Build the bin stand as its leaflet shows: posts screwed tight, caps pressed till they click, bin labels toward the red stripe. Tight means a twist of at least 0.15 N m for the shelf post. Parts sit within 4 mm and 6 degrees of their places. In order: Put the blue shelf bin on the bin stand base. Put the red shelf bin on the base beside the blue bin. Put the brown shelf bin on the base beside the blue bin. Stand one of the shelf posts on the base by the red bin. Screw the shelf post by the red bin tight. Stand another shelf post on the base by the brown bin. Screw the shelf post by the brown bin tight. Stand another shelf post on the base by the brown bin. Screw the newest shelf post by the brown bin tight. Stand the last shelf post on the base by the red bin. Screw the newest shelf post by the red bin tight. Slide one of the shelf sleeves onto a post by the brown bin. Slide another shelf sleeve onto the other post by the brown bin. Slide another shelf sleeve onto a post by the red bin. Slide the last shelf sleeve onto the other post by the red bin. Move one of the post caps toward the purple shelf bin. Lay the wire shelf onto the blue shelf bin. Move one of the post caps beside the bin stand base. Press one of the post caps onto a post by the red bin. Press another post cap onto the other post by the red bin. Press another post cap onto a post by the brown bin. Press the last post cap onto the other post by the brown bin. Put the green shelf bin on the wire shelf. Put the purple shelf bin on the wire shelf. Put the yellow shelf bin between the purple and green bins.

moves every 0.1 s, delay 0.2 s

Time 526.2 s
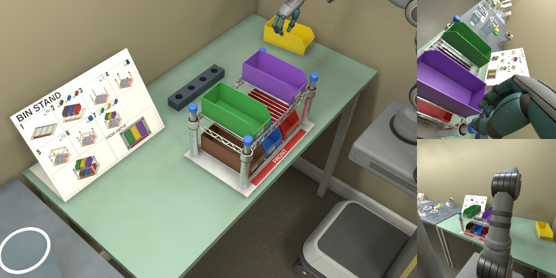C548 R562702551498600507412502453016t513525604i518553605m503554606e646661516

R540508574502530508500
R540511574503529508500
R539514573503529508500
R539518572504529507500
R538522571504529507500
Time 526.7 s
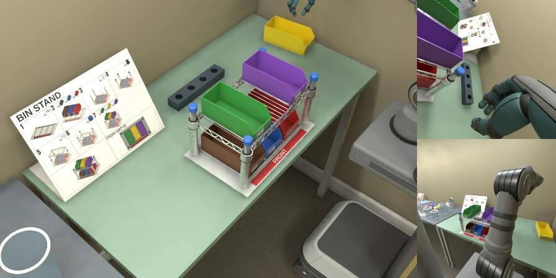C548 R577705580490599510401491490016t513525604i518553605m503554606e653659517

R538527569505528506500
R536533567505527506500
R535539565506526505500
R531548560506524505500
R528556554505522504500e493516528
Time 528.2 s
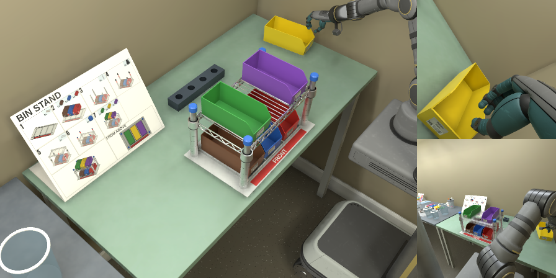C548 R605759632489594531421473555016t513525604i518553605m503554606e653676545

hold
hold
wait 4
R499500500
hold
hold
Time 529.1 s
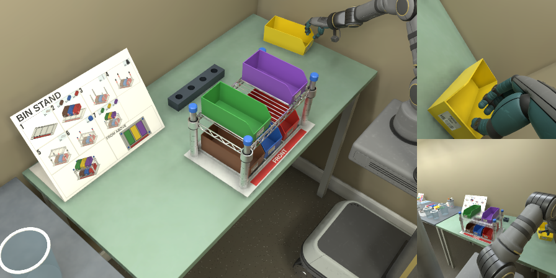C548 R605764632489594531421473555016t513525604i518553605m503554606e653678548

hold
R500509500
R500517500500500499500
R500524500
R500526500
R501524500
R501521500
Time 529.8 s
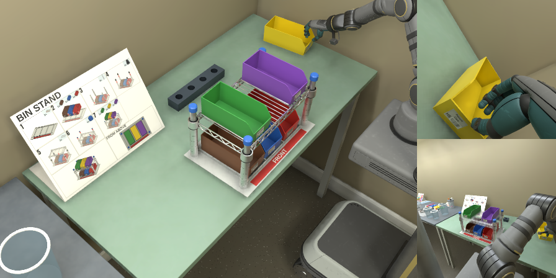C548 R604768632490594531421473555016t513525604i518553605m503554606e652680549

R500516500
R499510500
R500506500
hold
hold
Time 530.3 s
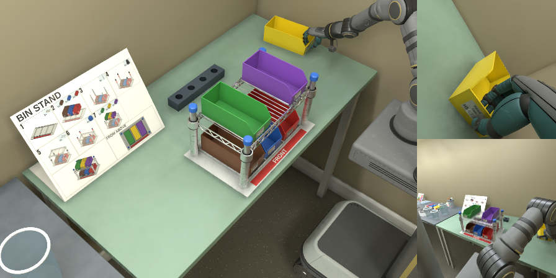C548 R605776632490595531421474555016t513525604i518553605m503554606e651684552

hold
Rt500501501i500499501m500496500
Rt500503501i500497501m500494500
Rt500504500i500496500
Rt500505500i500494500m500494500
Rt499506500i500494500m500494500
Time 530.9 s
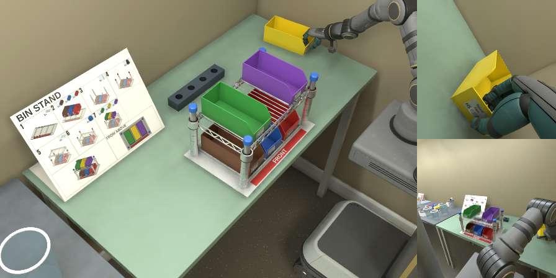C548 R605777632490594531421474555014t513525605i518553606m503551606e650685552

Ri500495500m500494500
Rt500505500i500494500m500499499
Rt500502499i500497499m500498499
Rt502515494i499490496m501494497
Rt504527486i498482490m501488494
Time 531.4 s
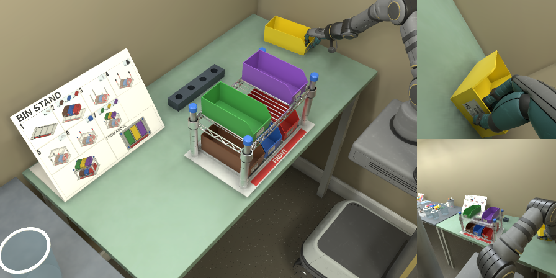C548 R605777632490594531421474555001t513531605i518545606m503544606e650685552

R500499500t506536478i498478486m501486492
R500493500i498480486
R500485500t505535479i498479487m501486492
R500472500m501485492
R500461500
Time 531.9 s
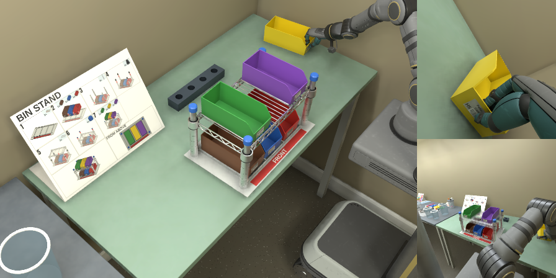C548 R605777632490594531421474555000t513534604i518542605m504543605e650685552

R499446500
R499436500i498477486m501484490
R500427500
R500424500
R500423500
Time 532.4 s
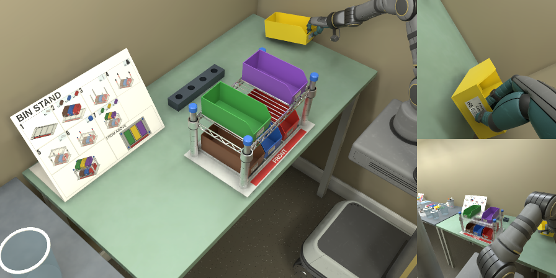C548 R605761632490594531421474555000t512535604i517543605m503544606e653677546

R500423500
R500423497
R498423493
R496425486500501500500
R493428479
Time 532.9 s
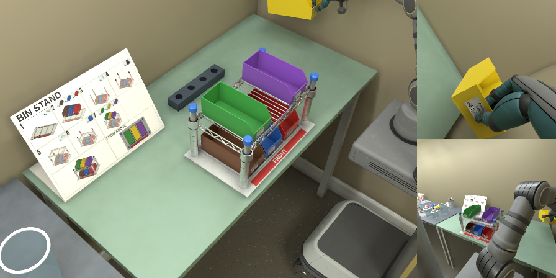C548 R604732632490594531420474554000t512535604i518543605m504544606e652667535

R489435468
R485443457500502501500t506533480m501483489
R481457446
R478470438
R476483432499501500500
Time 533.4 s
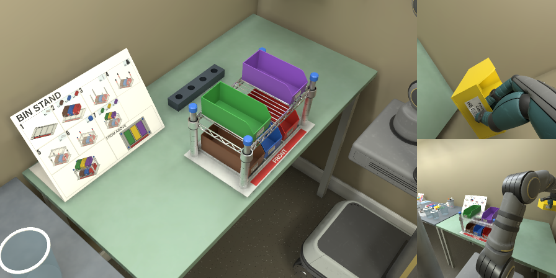C548 R601705623491594532421474555000t512535604i518543605m504544606e653661522

R475491430499501500500
R475496429499502500500
R474498429
R474499429500502500500
R474499428
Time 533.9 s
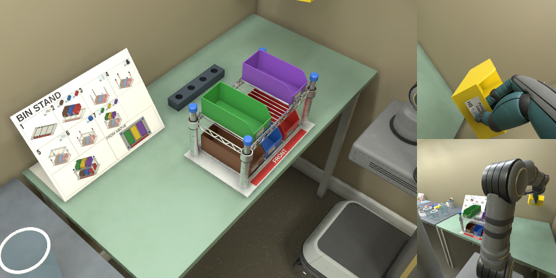C548 R592697597491595531422474557000t513535604i518543605m503543606e663656506

R474499428
R475499428500502500500
R475500429
R475500429
R475499429500502501500
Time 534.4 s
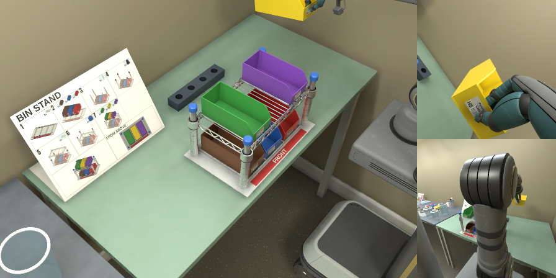C548 R582697569492594532423474559000t513535604i518543605m503543606e671656495

R474499429
R474499429500502501500
R474500429
R474500429500502500500i498478487m502482488
R475500429
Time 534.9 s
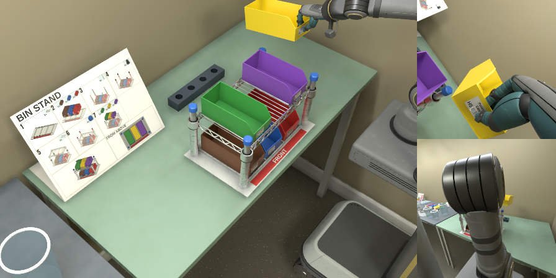C548 R572697541492594532425473560000t513535604i518543605m503543606e672657490

R475501429
R475504430499501501500
R476511432499501501500
R478518438
R482526449500501501500
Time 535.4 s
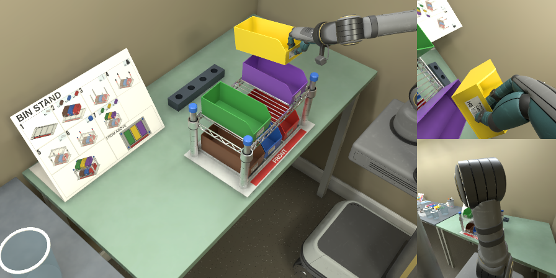C548 R562698513493594532426474562000t513535604i518543605m503543606e665656493

R486530462
R491531476
R495528487
R499519495
R500510499
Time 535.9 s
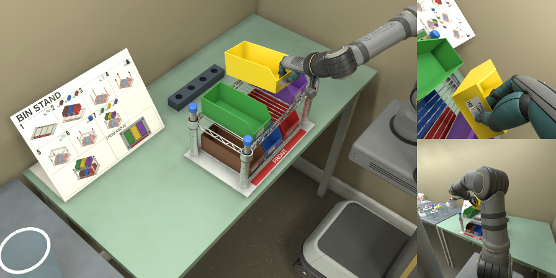C548 R555707494493594532427473563000t513535604i517543605m503543606e648658502

hold
R500501501
hold
hold
hold
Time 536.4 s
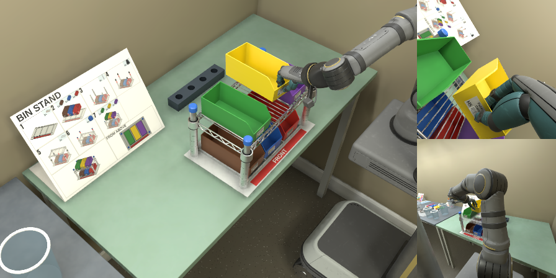C548 R555712492493594532427473563000t513535604i517543605m503543606e645659503

hold
R501499502
hold
hold
R501500502
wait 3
R501500501501498500500
R501502501502495500500
R502508501504492501500t504532480m502483488
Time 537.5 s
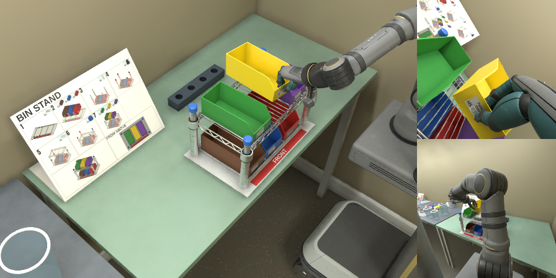C548 R555712492493594532427473563000t513535604i517543605m503543606e645659503

R502515500505490502500
R502525500505491502500
R502534500
R501539501
R501539501
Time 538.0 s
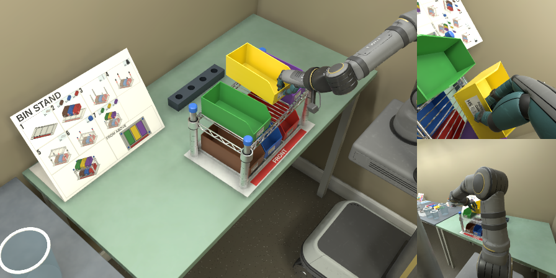C548 R555716492488593536422469554000t513535604i517543605m503542605e648658502

R500534501
R500528501
R501521501
R501514501
hold
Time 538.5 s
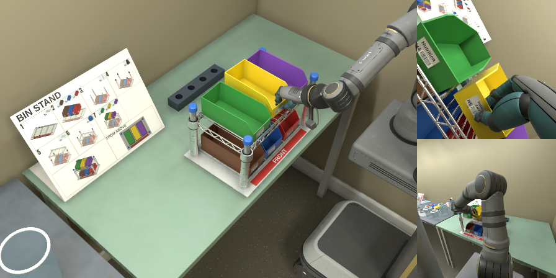C548 R555730492487592537421468552000t514535604i517544605m503542605e642660504

hold
hold
hold
R500498501
R500496501500499500500
R500496501500498500500
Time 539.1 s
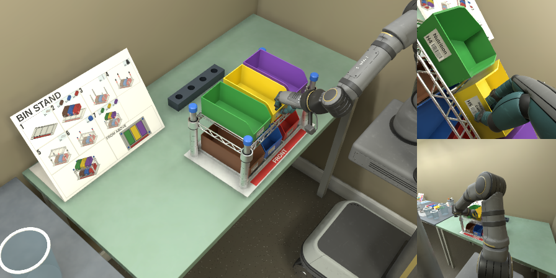C548 R555734492487592537421468552000t513535604i517543605m503542605e640661504

hold
R500499501500498500500
R500500501
R500501501
R501502502t503532481
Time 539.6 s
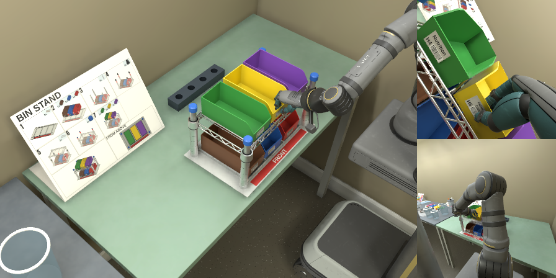C548 R555733492487592537420468550000t513535604i517543605m503542605e641661504

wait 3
R500499501
hold
hold
R500497501
R501496501500499500500
R501496501500498500500
